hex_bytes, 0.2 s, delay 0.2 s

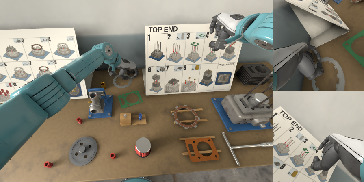R 272 250 432, 2 89 46, 0 -46 89, 18, tips 17 23 106, 17 70 108, 6 43 74. L -38 506 478, 0 100 0, -87 0 -49, 2, tips 16 -33 107, 24 -57 108, 6 -43 69. Base. Camera 1302, 0 79 61, 100 0 0

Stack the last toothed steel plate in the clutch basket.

800800800800800800CF88008008008008008008008008007FE80B7BA800800800FFF8008008008008008008008007E9800800800
